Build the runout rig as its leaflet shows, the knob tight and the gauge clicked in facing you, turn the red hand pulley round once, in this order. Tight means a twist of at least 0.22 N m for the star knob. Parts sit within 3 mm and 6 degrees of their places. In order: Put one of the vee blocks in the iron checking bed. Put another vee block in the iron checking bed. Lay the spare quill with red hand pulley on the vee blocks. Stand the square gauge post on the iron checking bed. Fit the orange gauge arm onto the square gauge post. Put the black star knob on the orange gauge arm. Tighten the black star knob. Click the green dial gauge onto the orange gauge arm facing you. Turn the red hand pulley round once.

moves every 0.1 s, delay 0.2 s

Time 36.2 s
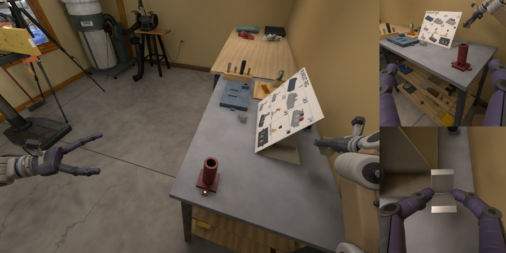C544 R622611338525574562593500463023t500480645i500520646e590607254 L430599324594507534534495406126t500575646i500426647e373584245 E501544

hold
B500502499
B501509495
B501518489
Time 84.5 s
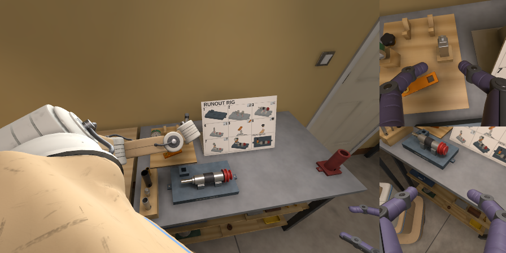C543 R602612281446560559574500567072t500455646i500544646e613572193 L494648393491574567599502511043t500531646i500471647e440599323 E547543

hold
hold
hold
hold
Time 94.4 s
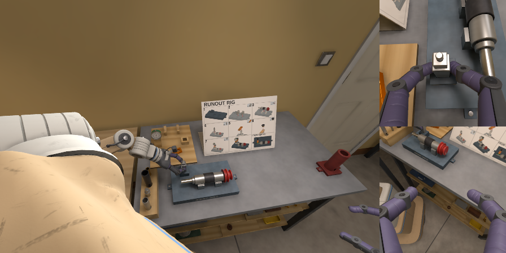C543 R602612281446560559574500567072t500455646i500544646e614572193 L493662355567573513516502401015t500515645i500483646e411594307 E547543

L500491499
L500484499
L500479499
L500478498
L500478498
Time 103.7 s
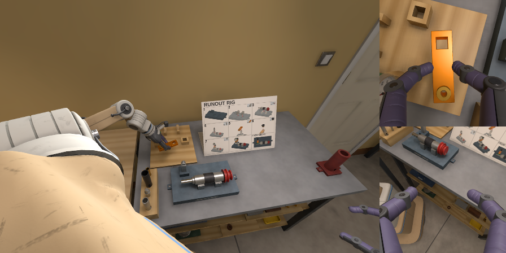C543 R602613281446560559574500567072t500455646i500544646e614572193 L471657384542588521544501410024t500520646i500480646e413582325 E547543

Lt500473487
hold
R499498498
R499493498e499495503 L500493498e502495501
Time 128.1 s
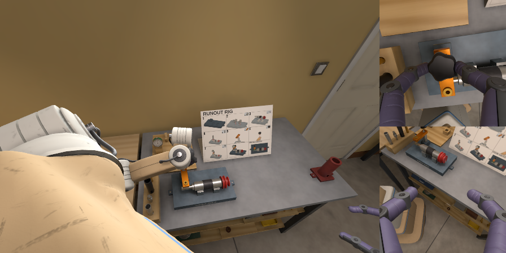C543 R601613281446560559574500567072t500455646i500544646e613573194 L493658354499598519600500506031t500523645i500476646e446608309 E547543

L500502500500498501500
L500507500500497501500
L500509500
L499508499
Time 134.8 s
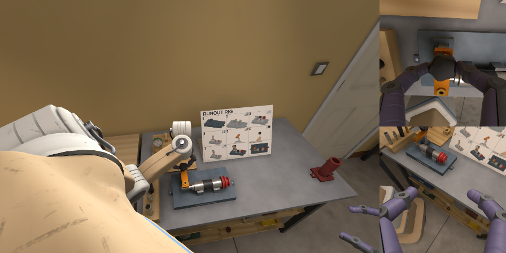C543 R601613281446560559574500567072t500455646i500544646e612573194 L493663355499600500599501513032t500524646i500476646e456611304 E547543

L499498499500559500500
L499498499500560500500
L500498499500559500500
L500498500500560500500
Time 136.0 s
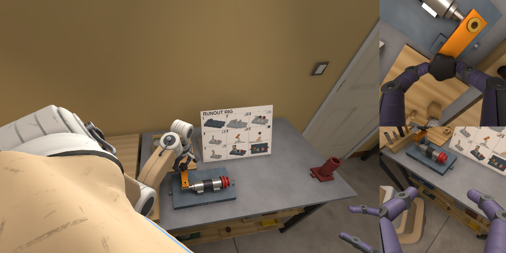C543 R601613281446560559574500567072t500455646i500544646e612573194 L493663355500600500426500432032t500524646i500476646e462613295 E547543

L500498499499560500500
L500498499500560500500
L499498499500560500500
L499498499500560501500
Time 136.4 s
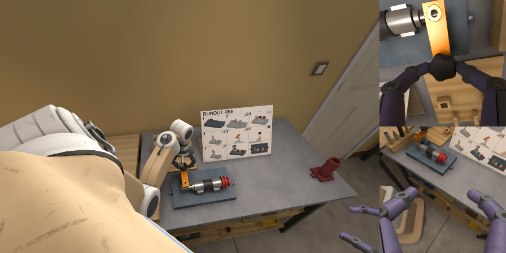C543 R601613281446560559574500567072t500455646i500544646e613573194 L493663355500600500400500498032t500524646i500476646e466612294 E547543

L499498499500561501500
L499498499500559500500
L499498499500559500500
L499498499500559500500
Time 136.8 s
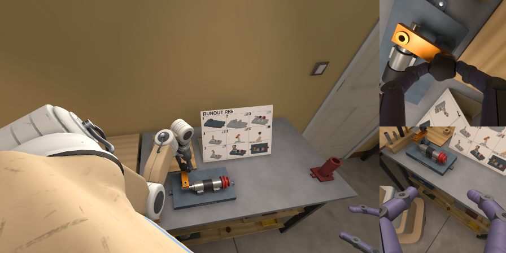C543 R601613281446560559574500567072t500455646i500544646e612573194 L493663355499600500441499580032t500524646i500476646e469611295 E547543

L499498499500560500500
L499498499500560500500
L499498499500559501500
L499498499500556501500
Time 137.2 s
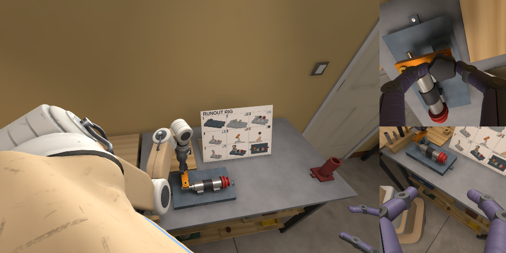C543 R601613281446560559574500567072t500455646i500544646e612573194 L493663355500600500521500598032t500524646i500476646e474610296 E547543

L499498499500536500500
L499498499500514500500
hold
L499498499500500500500
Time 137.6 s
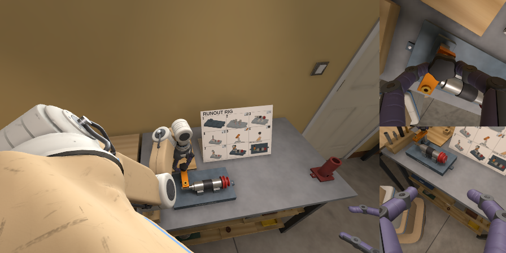C543 R601613281446560559574500567072t500455646i500544646e612573194 L493663355500600501578500562032t500524646i500476646e477608298 E547543

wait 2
Lt500486495i500520493
Lt500495499i500507499
Lt500501500i500499500
Lt500503500i500497500
L499498499t500505500i500495500
Lt500510500i500490500
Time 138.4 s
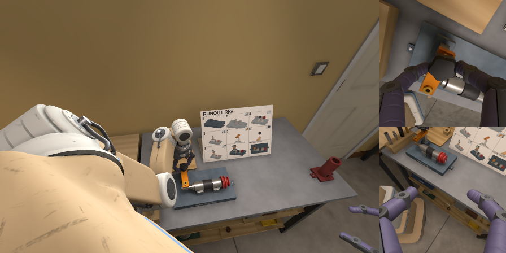C543 R601613281446560559574500567072t500455646i500544646e612573194 L493663355500600501581500558035t500526646i500474647e477608299 E547543

Lt500508500i500492500
Lt500504500i500495500
hold
hold
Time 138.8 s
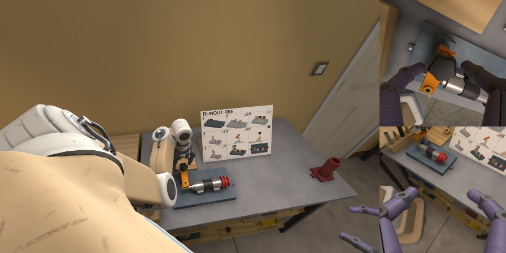C543 R601613281446560559574500567072t500455646i500544646e612573194 L493663355500600501581500558053t500535646i500466647e477608299 E547543

L499498499500496500500
L499498499500476500500
L499499499500454500500
L499499499500442500500
L499499499500439499500
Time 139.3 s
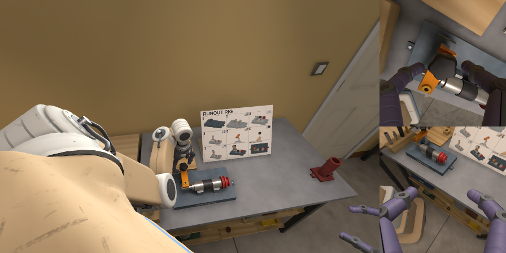C543 R601613281446560559574500567072t500455646i500544646e612573194 L493663355499600500573500568053t500535646i500465647e477609298 E547543

L500498499501439499500
L500498499501438500500
L499498499500439500500
L499499500500438500500
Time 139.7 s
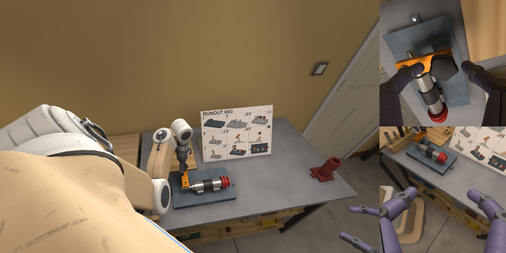C543 R601613281446560559574500567072t500455646i500544646e612573194 L493663355500600500498500600053t500535646i500465647e473610296 E547543

L499499500500439500500
L499499500501440500500
L499499499501440500500
L500499499501439499500
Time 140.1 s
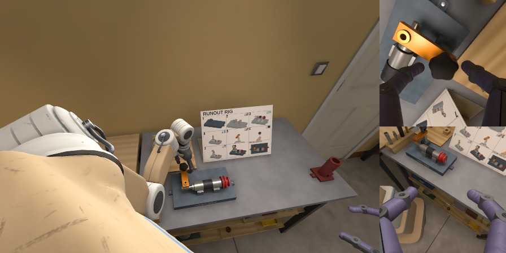C543 R601613281446560559574500567072t500455646i500544646e612573194 L493663355499600500422500563053t500535646i500465647e468612295 E547543

L500498499501439499500
L499498500500438500500
L499499499500440500500
L499499499500439500500
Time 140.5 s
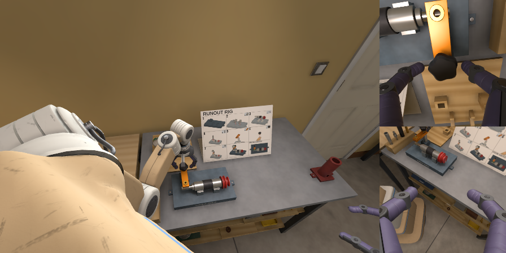C543 R601613281446560559574500567072t500455646i500544646e612573194 L493663355500600500402500482053t500535646i500465647e464612294 E547543

L499499499501438499500
L499499500501439499500
L498499500500439500500
L498499499500440500500
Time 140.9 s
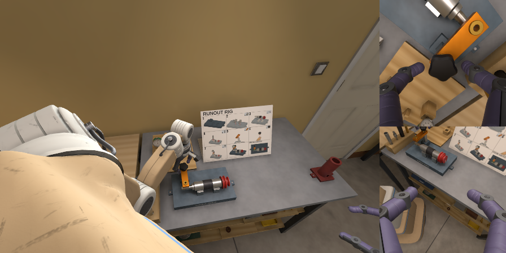C543 R601613281446560559574500567072t500455646i500544646e612573194 L493663355499600500440500420053t500535646i500465647e461613296 E547543

L499498499500440500500
L499498499501440500500
L499498499501439500500
L499499499500440500500
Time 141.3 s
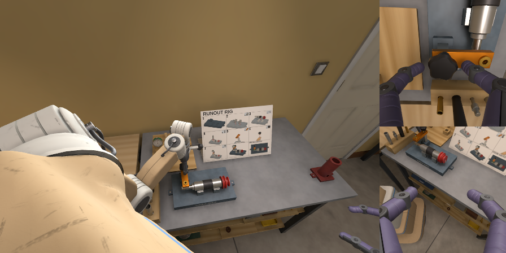C543 R601613281446560559574500567072t500455646i500544646e613573194 L493663355500600500533500406053t500535646i500465647e459612298 E547543

L499499499500438500500
L500499499500439500500
L500498499500439500500
L499498499500440500500
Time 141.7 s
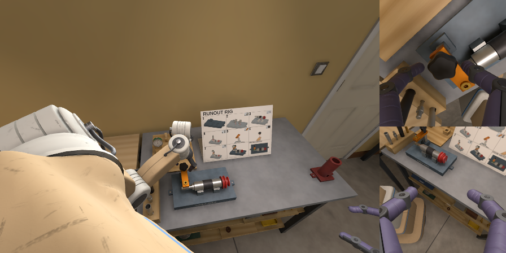C543 R601613281446560559574500567072t500455646i500544646e613573194 L493663355500600500588500453053t500535646i500465647e457611302 E547543

L499499499501440500500
L499499499501439500500
L499499499500438500500
L499498499500442500500t500495500i500505500e503497508
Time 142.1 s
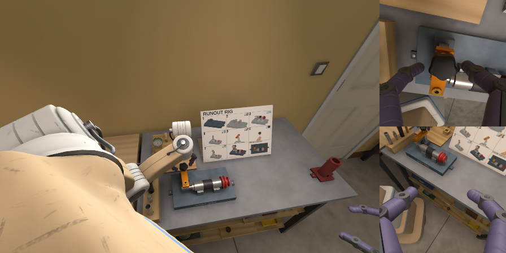C543 R601613281446560559574500567072t500455646i500544646e612573194 L493663355500600500589500546053t500535646i500465647e456610306 E547543

L500498499500463500500
L500498499500485500500t500495500i500505500
Lt500495500i500505500
L499499499t500495500i500506500
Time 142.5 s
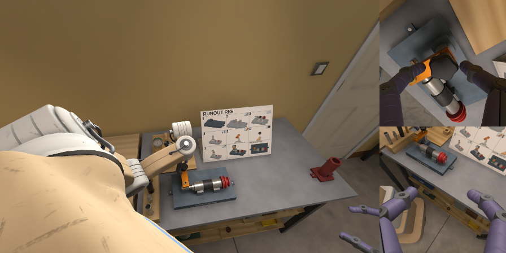C543 R601613281446560559574500567072t500455646i500544646e612573194 L493663355500600501534500594046t500531646i500468647e455609309 E547543

Lt500495500i500506500
Lt500495500i500506500
Lt500497499i500505499
Lt500490497i500515495
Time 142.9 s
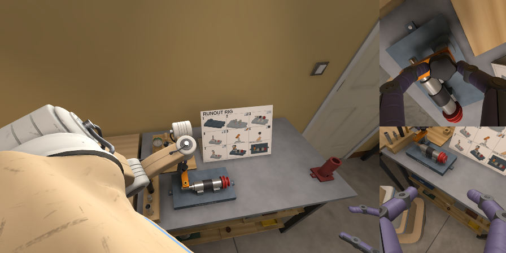C543 R601613281446560559574500567072t500455646i500544646e612573194 L493663355500600501532500595035t500526646i500474647e456609309 E547543

Lt500484494i500524491
Lt500482493i500526489
Lt500481494i500526490
Lt500482494
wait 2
L499498499500524500500
L499498499499548500500
L499498499499561500500
L499498499500562500500
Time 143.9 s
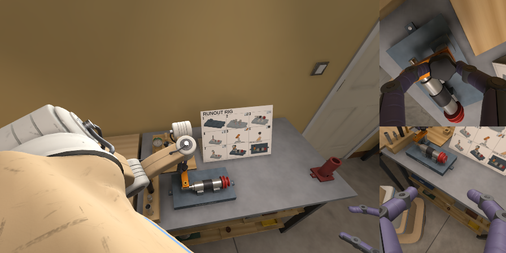C543 R601613281446560559574500567072t500455646i500544646e612573194 L493663355500600501541500591032t500524646i500476646e456609308 E547543

L499498499500561500500
L499498499500562500500
L499498499500561499500
L499498499500562499500
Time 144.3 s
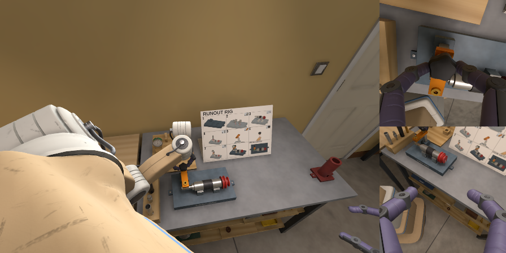C543 R601613281446560559574500567072t500455646i500544646e612573194 L493663355499600500596501527032t500524646i500476646e456611304 E547543

L499498499500562500500
L499498500500561500500
L499498500500561500500
L500498500500561500500
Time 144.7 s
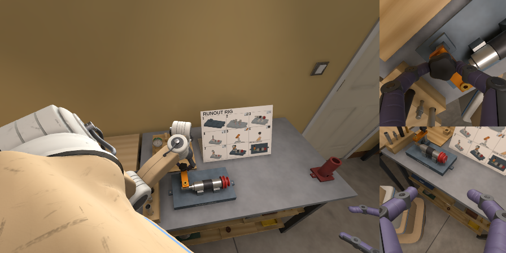C543 R601613281446560559574500567072t500455646i500544646e612573194 L493663355500600500583500444032t500524646i500476646e458612299 E547543

L500498499500561500500
L500498499500561499500
L499498499500562499500
L499498499500561500500
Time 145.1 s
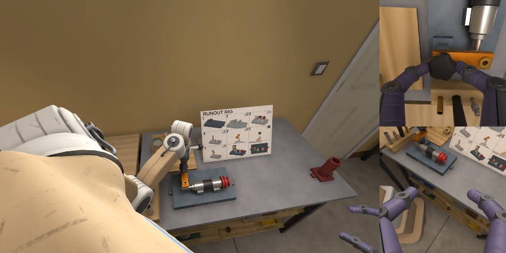C543 R601613281446560559574500567072t500455646i500544646e612573194 L493663355499600500512500401032t500524646i500476646e460612297 E547543

L500498499500562501500
L500498499500562500500
L500498499499561500500
L499498499499562500500
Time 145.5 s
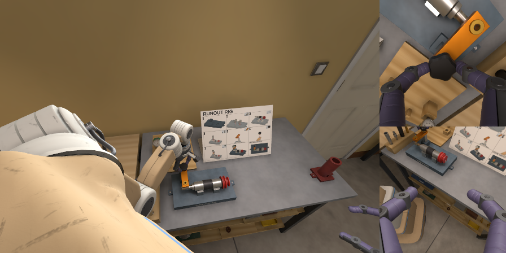C543 R601613281446560559574500567072t500455646i500544646e613573194 L493663355499600501431500428032t500524646i500476646e462613295 E547543

L499498499500561500500
L499498499500560500500
L500498499500561500500
L500498499500561500500
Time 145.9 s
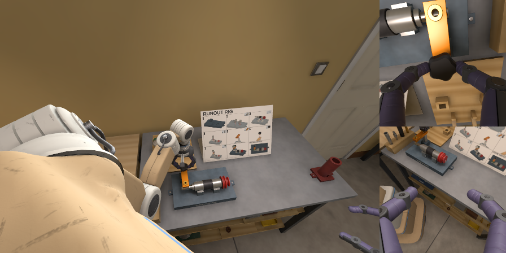C543 R601613281446560559574500567072t500455646i500544646e613573194 L493663355500600500400500506032t500524646i500476646e466612294 E547543

L499498499500561500500
L499498499500562501500
L499498499500562501500
L499498499500561500500
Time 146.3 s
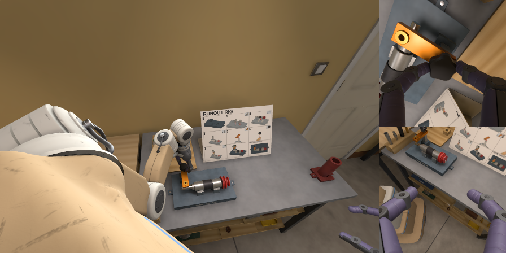C543 R601613281446560559574500567072t500455646i500544646e613573194 L493663355500600500440500580032t500524646i500476646e470611295 E547543

L499498499500560500500
L499498499500561500500
L499498499499561500500e507497507
L499498499499558500500
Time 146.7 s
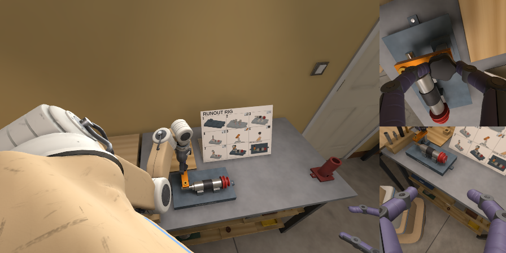C543 R601613281446560559574500567072t500455646i500544646e612573194 L493663355500600501523499597032t500524646i500476646e474610297 E547543

L499498499500538500500
L499498499500516500500
hold
hold
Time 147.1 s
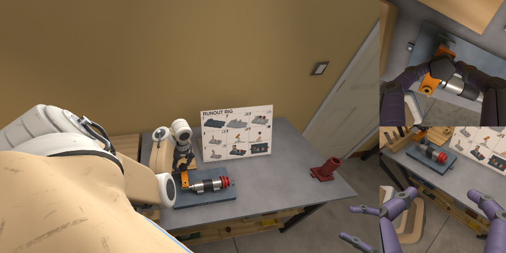C543 R601613281446560559574500567072t500455646i500544646e612573194 L493663355500600500582500557032t500524646i500476646e477608299 E547543

Lt500486495i500520493
Lt500495499i500507499
Lt500501500i500499500
Lt500503500i500497500
Lt500505500i500495500
Lt500510500i500491500
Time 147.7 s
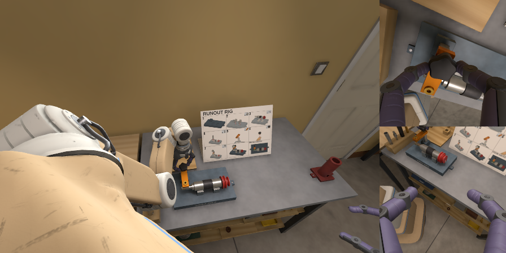C543 R601613281446560559574500567072t500455646i500544646e612573194 L493663355500600500584500555034t500525646i500475647e477608299 E547543

Lt500508500
Lt500505500i500495500
Lt500501500
hold
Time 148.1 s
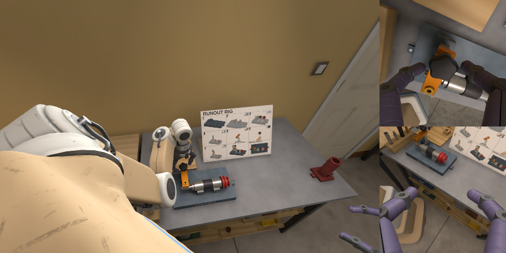C543 R601613281446560559574500567072t500455646i500544646e612573194 L493663355500600500584500555052t500535646i500466647e477608299 E547543

L499498499501496500500
L499498499501477500500
L499498499500456500500
L499498499500443500500
L499499498500441500500
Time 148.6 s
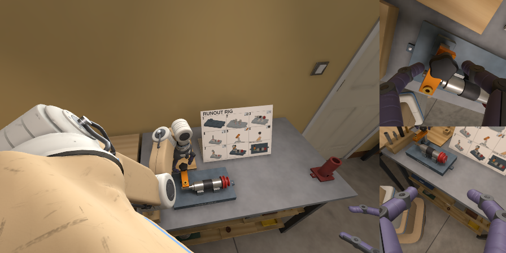C543 R601613281446560559574500567072t500455646i500544646e612573194 L493663355500600500577500564053t500535646i500465647e476609298 E547543

L500499499501441500500
L499499499501440500500
L499498499501440499500
L500498500501441499500
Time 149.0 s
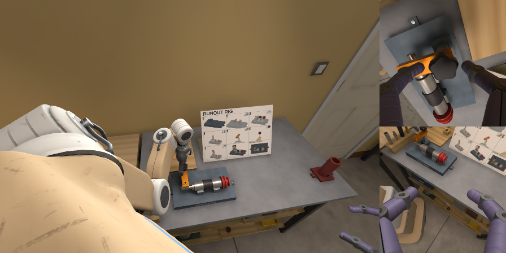C543 R601613281446560559574500567072t500455646i500544646e612573194 L493663355499600500517500599053t500535646i500465647e472610296 E547543

L500499500500442500500
L499499500500441500500
L499499499500441500500
L499499499501441499500
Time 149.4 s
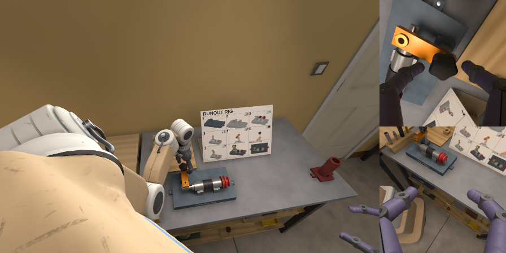C543 R601613281446560559574500567072t500455646i500544646e613573194 L494663355499600500430499571053t500535646i500465647e468612295 E547543

L499499499501441499500
L499498500501440500500
L499498500500441500500
L499499499500440500500
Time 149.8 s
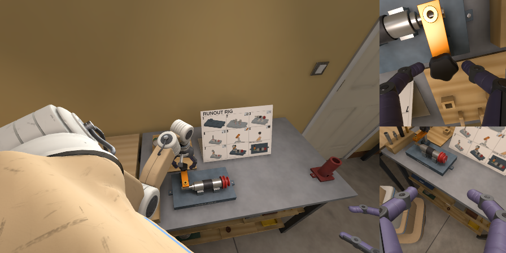C543 R601613281446560559574500567072t500455646i500544646e612573194 L493663355500600500400500495053t500535646i500465647e464612294 E547543

L499499499500440499500
L499499499500441499500
L499498500501441500500
L499499499500442500500
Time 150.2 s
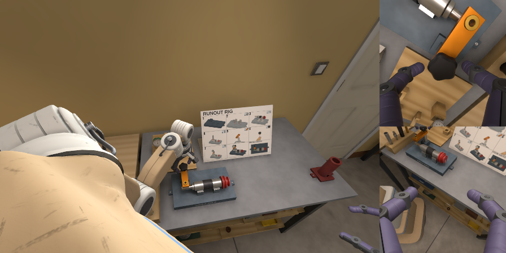C543 R601613281446560559574500567072t500455646i500544646e613573194 L493663355499600500429500430053t500535646i500465647e461613295 E547543

L499499499500442500500
L499499499500441500500
L499498499501441500500
L499498499501440500500
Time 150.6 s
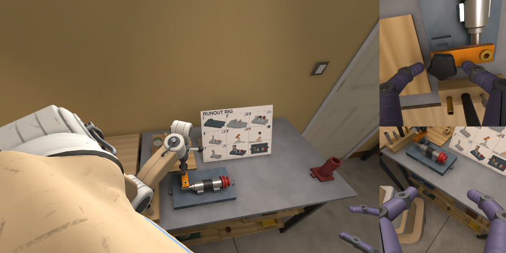C543 R601613281446560559574500567072t500455646i500544646e613573194 L493663355500600500505500400053t500535646i500465647e459612298 E547543

L499499499500440500500
L499499499500440500500
L499498499500442500500
L499498499500441500500
